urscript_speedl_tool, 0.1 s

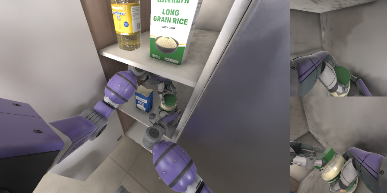R 127 453 360, -2 31 95, 100 0 2, 74, tips 15 2 124, 20 91 125, 4 91 125, -13 91 121. L 126 378 363, 36 80 -48, -80 0 -60, 43, tips 16 -6 124, 15 -86 125, 6 -44 64, -10 -42 57. Camera 507, 0 71 70, 100 0 0

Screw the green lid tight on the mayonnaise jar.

speedl(in_tool([0.000, 0.000, 0.000, 0.00, 0.00, 0.00]), a=5) # right
rq_move(97) # right
set_thumb([0.000, 0.000, 0.000]) # right
set_index([0.000, 0.000, 0.000]) # right
set_middle([0.000, 0.000, 0.000]) # right
set_ring([0.000, 0.000, 0.000]) # right
speedl(in_tool([-0.003, -0.003, -0.001, -0.59, 0.00, 0.77]), a=5) # left
rq_move(178) # left
set_thumb([0.007, -0.011, 0.000]) # left
set_index([0.005, 0.010, 0.000]) # left
set_middle([0.000, 0.000, 0.000]) # left
set_ring([0.000, 0.000, 0.000]) # left
